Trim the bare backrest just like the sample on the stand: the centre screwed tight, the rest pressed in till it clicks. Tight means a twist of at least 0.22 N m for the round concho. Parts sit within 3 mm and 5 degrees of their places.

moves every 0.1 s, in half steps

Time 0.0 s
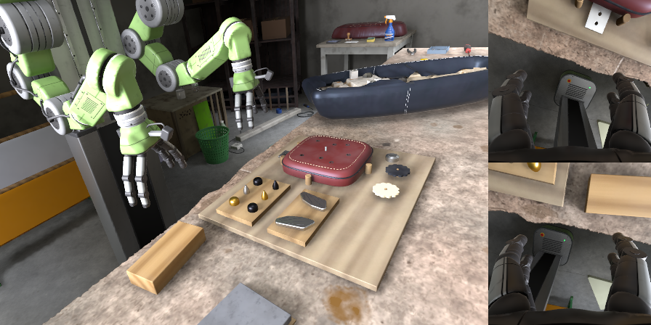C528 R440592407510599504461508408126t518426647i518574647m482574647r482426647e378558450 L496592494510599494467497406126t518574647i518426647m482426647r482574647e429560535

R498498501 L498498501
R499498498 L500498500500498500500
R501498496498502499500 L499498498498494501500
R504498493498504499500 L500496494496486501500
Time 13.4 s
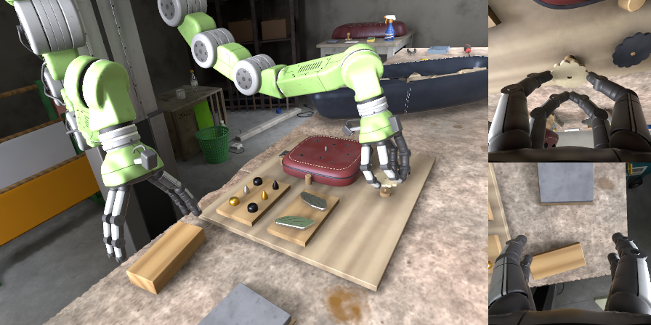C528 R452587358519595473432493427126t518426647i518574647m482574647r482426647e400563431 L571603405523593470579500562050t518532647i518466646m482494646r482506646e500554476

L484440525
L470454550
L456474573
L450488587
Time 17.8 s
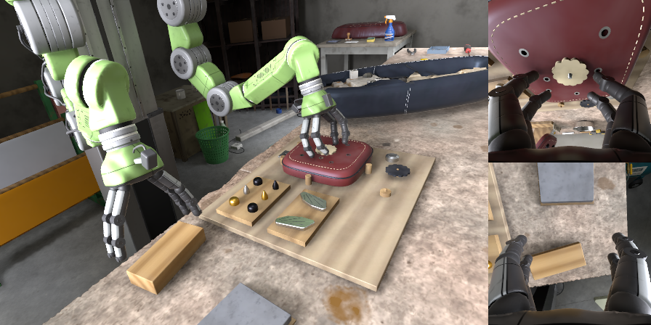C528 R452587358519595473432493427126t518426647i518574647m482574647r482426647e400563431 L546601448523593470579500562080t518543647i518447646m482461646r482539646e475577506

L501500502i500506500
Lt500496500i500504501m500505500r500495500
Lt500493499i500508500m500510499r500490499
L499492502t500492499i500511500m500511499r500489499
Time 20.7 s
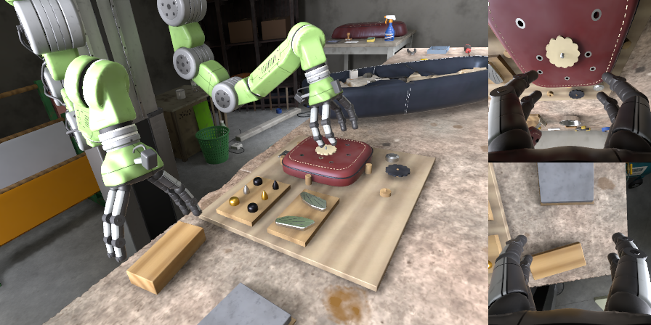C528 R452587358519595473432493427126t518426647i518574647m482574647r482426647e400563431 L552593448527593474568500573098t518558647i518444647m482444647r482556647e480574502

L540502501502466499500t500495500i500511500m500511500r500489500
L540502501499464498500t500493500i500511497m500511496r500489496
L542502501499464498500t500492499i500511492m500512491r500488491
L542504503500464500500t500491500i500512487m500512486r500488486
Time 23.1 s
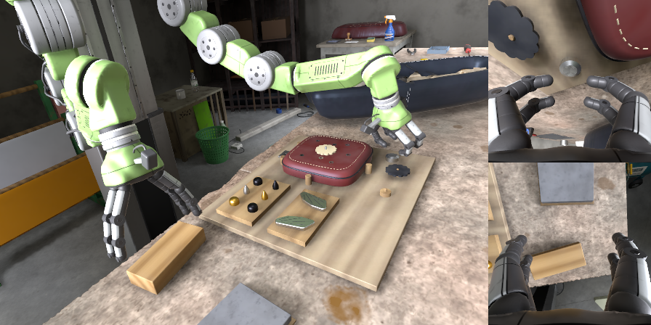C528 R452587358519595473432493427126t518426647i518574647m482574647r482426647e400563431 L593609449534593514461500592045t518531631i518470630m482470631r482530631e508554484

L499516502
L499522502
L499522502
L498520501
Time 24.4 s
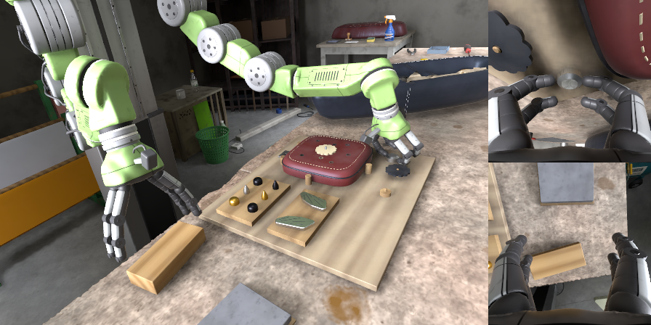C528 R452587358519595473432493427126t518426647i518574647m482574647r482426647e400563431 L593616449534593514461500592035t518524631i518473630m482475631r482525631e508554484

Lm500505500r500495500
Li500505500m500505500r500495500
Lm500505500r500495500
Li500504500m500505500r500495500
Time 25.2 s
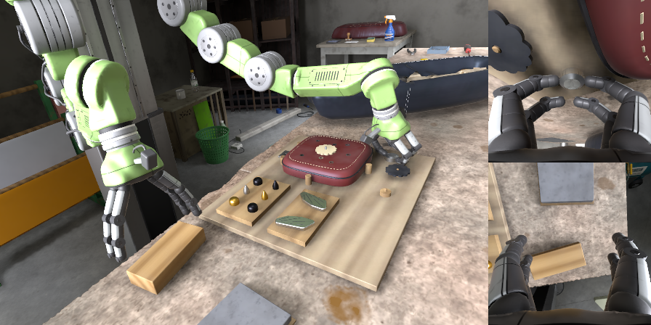C528 R452587358519595473432493427126t518426647i518574647m482574647r482426647e400563431 L593616449534593514461500592033t518527630i518478630m482487631r482513631e508554484

Lm500505500r500495500
Lm500505500r500495500
Lm500505500r500495500
Lm500505500r500495500
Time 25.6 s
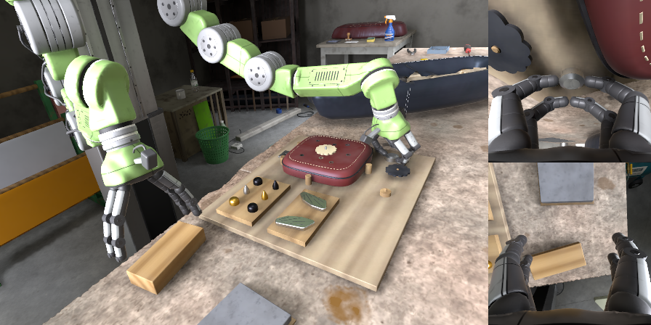C528 R452587358519595473432493427126t518426647i518574647m482574647r482426647e400563431 L593616449534593514461500592033t518527630i518478630m482492631r482508631e508554484

Lt500493500i500503500m500503498r500497498
Lt500490498i500507497m500506495r500494495
Lt500489497i500511496m500508493r500492493
Li500511495
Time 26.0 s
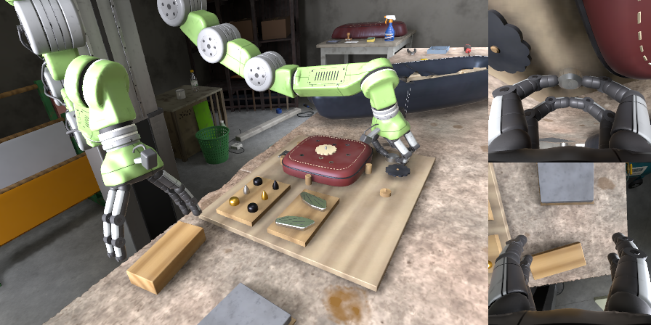C528 R452587358519595473432493427126t518426647i518574647m482574647r482426647e400563431 L593616449534593514461500592029t518522630i518478630m482494629r482506629e508554484

Lt500493498i500510496m500506496r500493496
Lt500493497i500511495m500507495
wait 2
L498490501
L498478501
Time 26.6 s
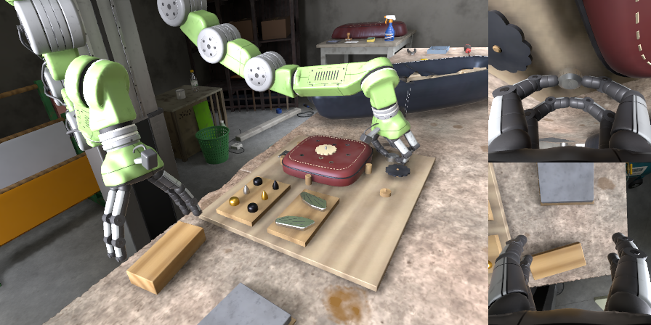C528 R452587358519595473432493427126t518426647i518574647m482574647r482426647e400563431 L593615449534593514461500592029t518522630i518478630m482494629r482506629e508554484

L499462502t500494498i500510497m500506497r500494497
L499448502t500496499i500506498m500503499r500497499
L494434502
L486430502t500495498i500507497m500504498r500496498
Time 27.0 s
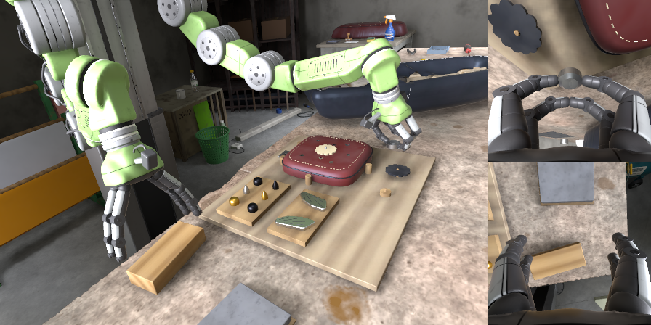C528 R452587358519595473432493427126t518426647i518574647m482574647r482426647e400563431 L593605449534593514461500592029t518523631i518478630m482494630r482506630e507554484

L467444501500512500500t500494497i500508497m500505497r500495497
L446464501500526500500t500493497i500509496m500506496r500494496
L430482503502534501500i500510496m500507496r500493496
L423490501502536501500t500492496i500511495m500508495r500493495
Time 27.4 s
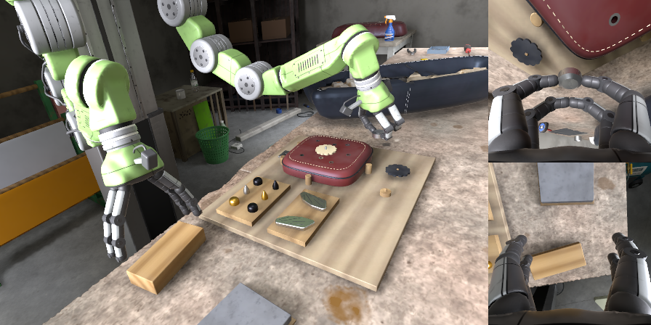C528 R452587358519595474432493427126t518426647i518574647m482574647r482426647e400563431 L581596449537593507479500598029t518523631i518478630m482494629r482506629e500561487

L420494502502536501500
L421494501501534502500
L421494501501534502500
L421496501501536502500
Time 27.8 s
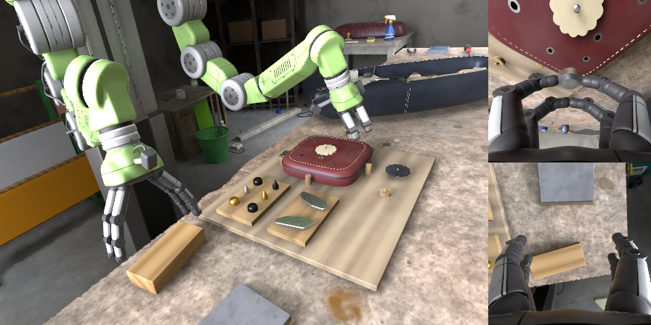C528 R452587358519595474432493427126t518426647i518574647m482574647r482426647e400563431 L564595449537593498505500600029t518522631i518478630m482494629r482506629e488569493

L423496501501536502500
L427498500501534502500
L442508502502526501500
L459518501502518501500
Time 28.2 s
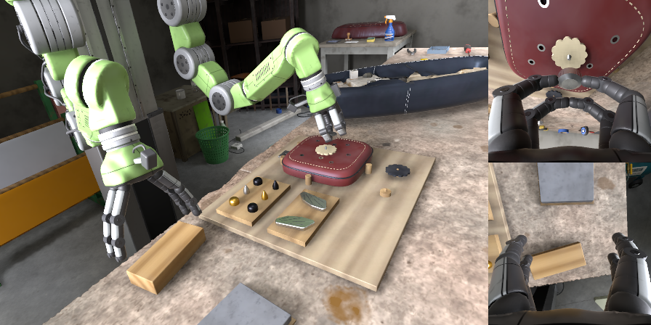C528 R452587358519595473432493427126t518426647i518574647m482574647r482426647e400563431 L551596449536593490527500596029t518522631i518478630m482494629r482506629e478574499

L477524500501510502500
L490524501
hold
L499502502
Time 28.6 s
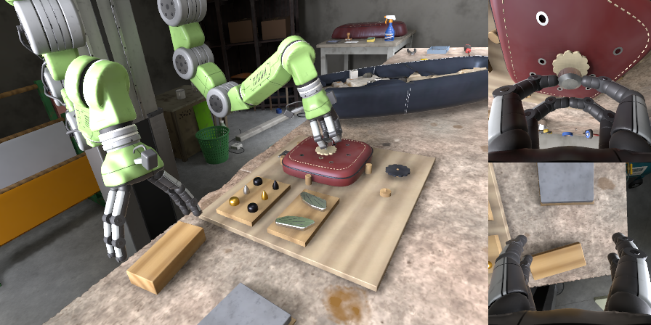C528 R452587358519595473432493427126t518426647i518574647m482574647r482426647e400563431 L549600449535593489529500596029t518522631i518478630m482494629r482506629e475577501

hold
hold
L498500501
L499502502
L497506503
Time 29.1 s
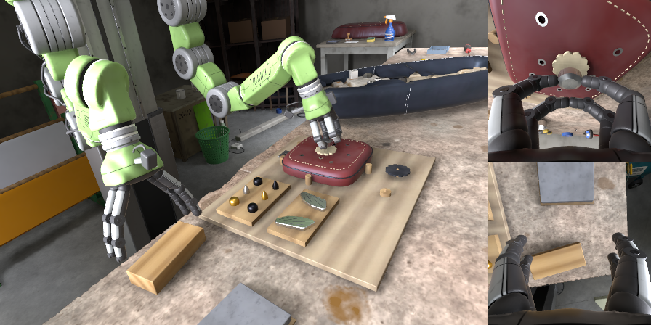C528 R452587358519595473432493427126t518426647i518574647m482574647r482426647e400563431 L549600449535593489529500596029t518522631i518478630m482494629r482506629e475577501

L497506503
L499506502
L499506502
L499508502t500495498i500508497m500504498r500495498
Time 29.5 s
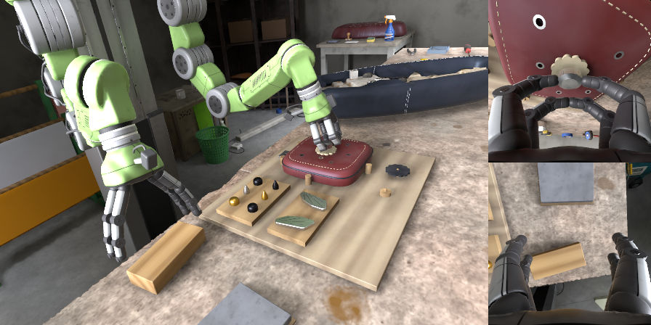C528 R452587358519595473432493427126t518426647i518574647m482574647r482426647e400563431 L549602450535593490529500596029t518522631i518478630m482494629r482506629e474577502

L498506501t500497498i500505498m500502499r500498499
L498506501
L499504502499502498500
L499500502
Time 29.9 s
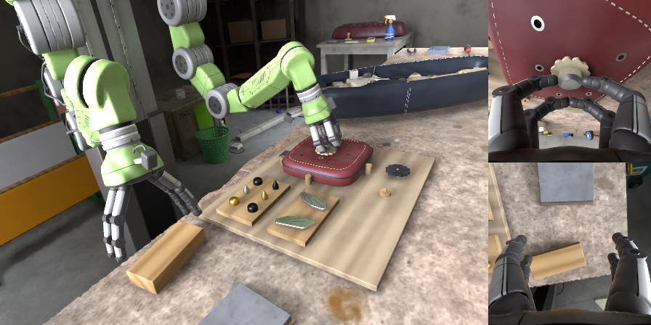C528 R452587358519595473432493427126t518426647i518574647m482574647r482426647e400563431 L549603450536593489530500595030t518523630i518477630m482494629r482506629e474578502

L499500502500500500500
Lt500496499
Lt500497499i500504499m500502499r500498499
Lt500499500i500502500m500501500r500499500
Lt500501500i500499500m500499500r500501500
Lt500502500i500499500m500499500
Lt500502500i500498500m500498500r500502500
Lt500503500i500498500m500497500r500503500
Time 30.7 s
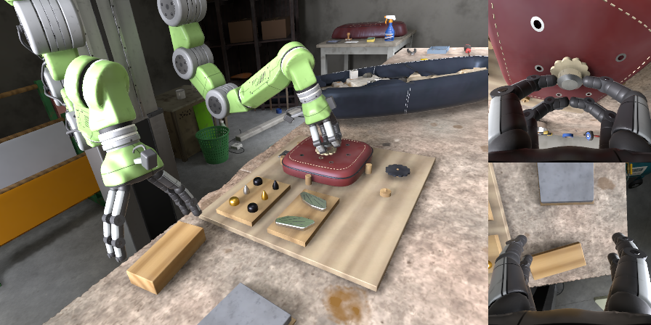C528 R452587358519595473432493427126t518426647i518574647m482574647r482426647e400563431 L549603450535593489530500595033t518525630i518475631m482492630r482508630e474578502

Lt500505500i500494500m500492500r500508500
Lt500507500i500490504m500482500r500518500
Lt500503500i500493502m500483501r500517501
Lt500499500i500498499
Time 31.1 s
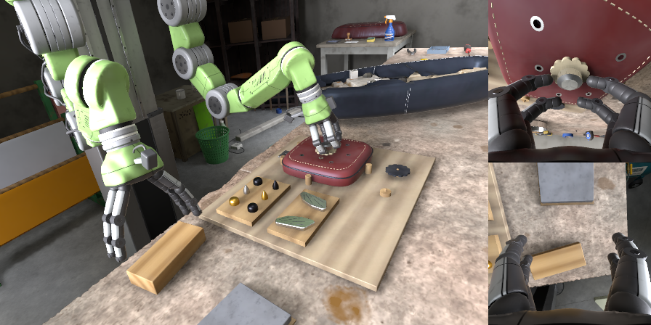C528 R452587358519595473432493427126t518426647i518574647m482574647r482426647e400563431 L549603450535593489530500595047t518531630i518468633m482478630r482522630e474578502

L498500501501500502500
L494498502504500513500i500502498
L491496505507500525500i500503499m500499500r500501500
L489498505509500531500i500504500
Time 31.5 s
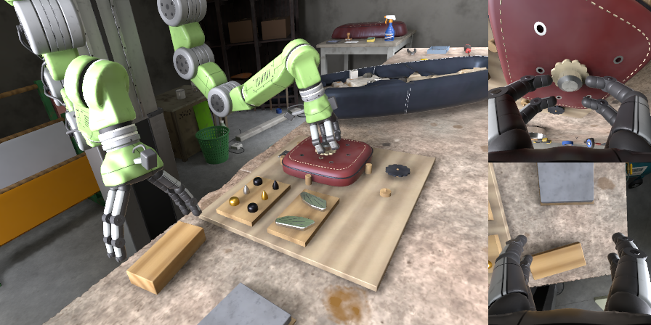C528 R452587358519595473432493427126t518426647i518574647m482574647r482426647e400563431 L548603450529595491530500595044t518529630i518469631m482473631r482527631e477575500

L488502503509500531500i500503500
L490500503507500523500
L492500502504500515500
L493500504503500512500
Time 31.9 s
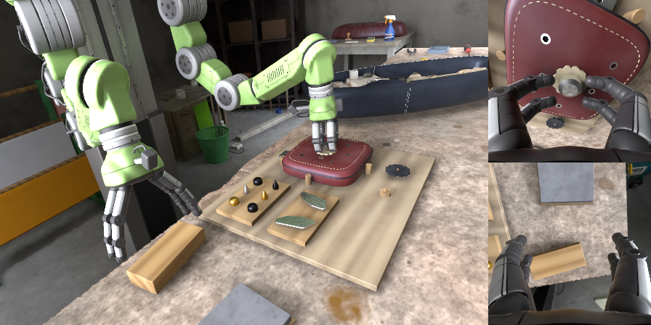C528 R452587358519595473432493427126t518426647i518574647m482574647r482426647e400563431 L545604450509600497530500595041t518528630i518472631m482472631r482528631e483570497

L495502504503500512500
L495502504503500512500
L497502503503494510500t500497500i500503500m500503500r500497500
L497500503502462506500t500495500i500505500m500505500r500495500
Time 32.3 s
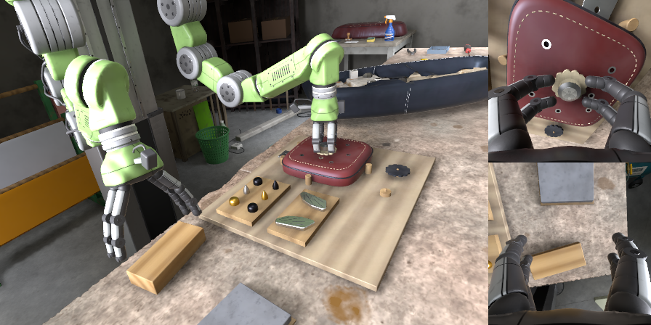C528 R452587358519595473432493427126t518426647i518574647m482574647r482426647e400563431 L544605451501600500528500596039t518528630i518473631m482473631r482527631e485567496

L498498501501430502500i500505500m500505500r500495500
L498498501500414500500t500497500i500505500m500505500r500495500
L498498501500410500500t500498500i500505500m500505500r500495500
L499498502500410500500t500498500i500504500
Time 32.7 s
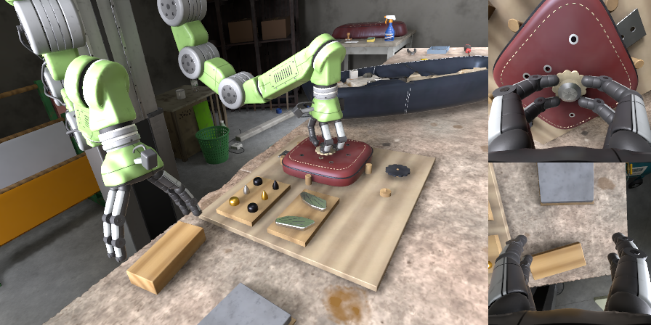C528 R452587358519595473432493427126t518426647i518574647m482574647r482426647e400563431 L544605451500600500470500595028t518523630i518479631m482479631r482521631e486569495

L499498502498412501500t500497500
L499498502498412499500t500496500
L499498502500412500500t500499500i500503499m500503499r500497499
L498498501500412500500t500498498i500507497m500507497r500493497
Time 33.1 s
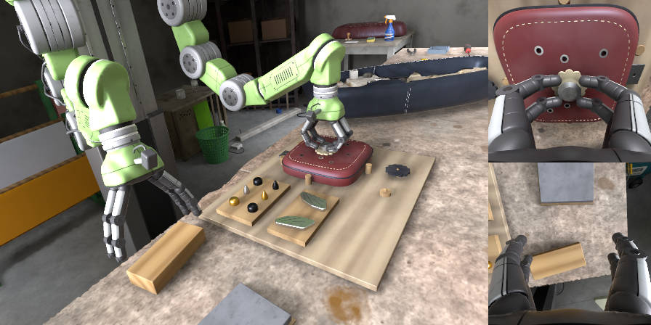C528 R452587358519595473432493427126t518426647i518574647m482574647r482426647e400563431 L544605451500600500418500557022t518520630i518481630m482482630r482518630e487570495

L498500501500416500500t500500499i500501500m500501500r500499500
L498500501500446500500t500499501i500498501m500498501r500502501
Li500496502m500496502r500504502e490470507
Lr500503501
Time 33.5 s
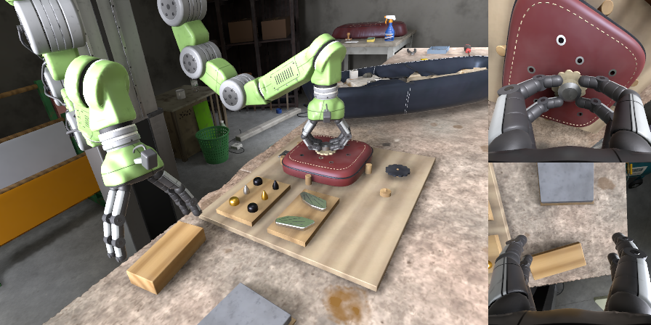C528 R452587358519595473432493427126t518426647i518574647m482574647r482426647e400563431 L544605451500600500402500520020t518519630i518483630m482483630r482517630e487570495

Lt500497500i500502500m500503500r500498500e490470509
Lt500494500i500505500m500505500r500495500e490470509
Lm500505500e490470509
Lt500496500i500505500m500501500r500499500e490468509
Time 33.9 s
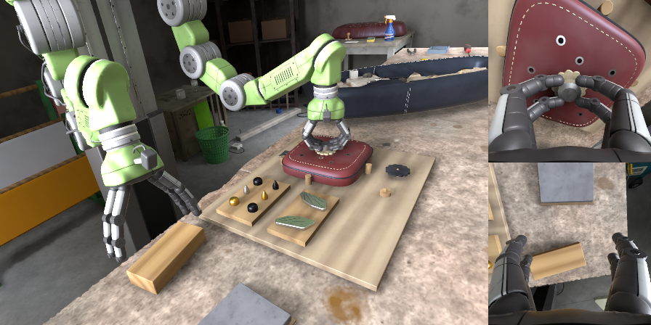C528 R452587358519595473432493427126t518426647i518574647m482574647r482426647e400563431 L544605451500600500402500521013t518514631i518485631m482485631r482516631e487570495

L499498502t500501499i500501499m500502499r500499499
Lt500499498i500505497m500506497r500494497e490470509
Lt500496496i500508495m500509495r500491495
Lt500496497i500507496
L497496503500502500500
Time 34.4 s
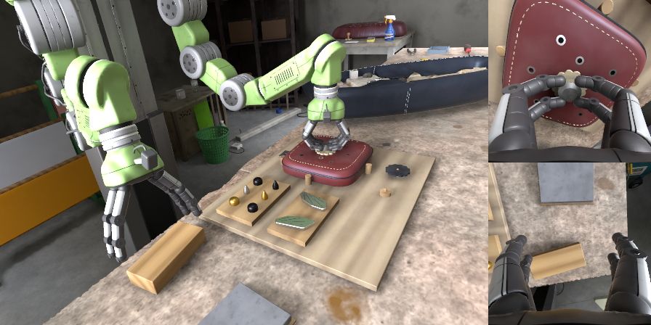C528 R452587358519595473432493427126t518426647i518574647m482574647r482426647e400563431 L544605451500600500402500521011t518514629i518487630m482487630r482514630e487570495

L497496503500514500500
L498496501500528500500i500507496r500492496
L498496501499534498500t500497499i500506497m500506497r500493497
L497496503499536498500i500507497
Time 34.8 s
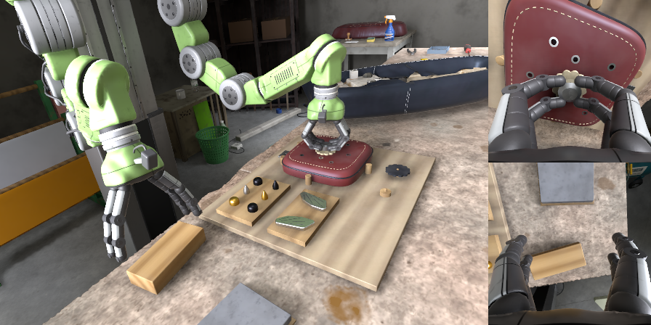C528 R452587358519595473432493427126t518426647i518574647m482574647r482426647e400563431 L544605451500600500406500534011t518513629i518487630m482487630r482514630e486570495

L499496502500536500500i500508496m500507496r500492496
L498498501500540500500t500496498m500508496r500492496
L499498502500564500500i500509495r500491495
L499498502500592500500
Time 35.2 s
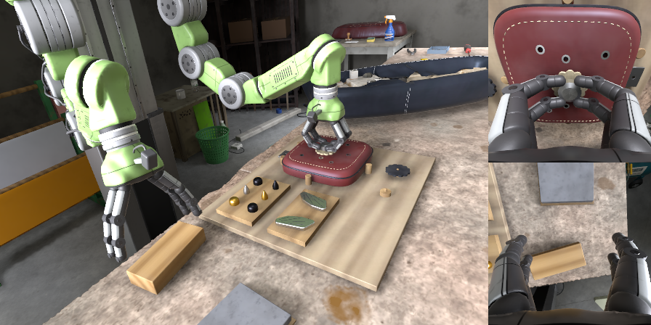C528 R452587358519595473432493427126t518426647i518574647m482574647r482426647e400563431 L544605451500600500426500567010t519513630i518487630m482487630r482514630e486568495

L499498502500604500500t500496497i500510495m500509495
L499498502500606500500t500495497r500490495
L499496502500606500500
L499496502500608500500
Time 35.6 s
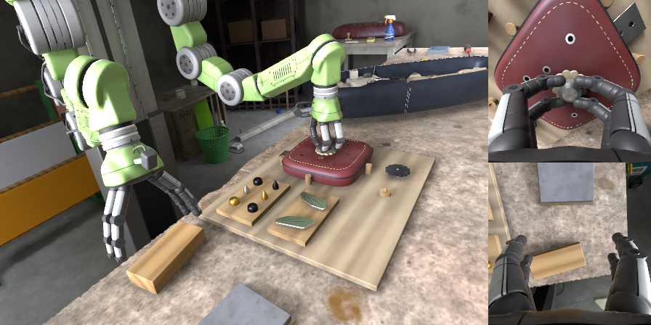C528 R452587358519595473432493427126t518426647i518574647m482574647r482426647e400563431 L544605451500600500495500600010t519513630i518487630m482487630r482513630e485566496

L499496502500608500500
L499498502500608500500
L499498502500608500500
L499498502500606500500
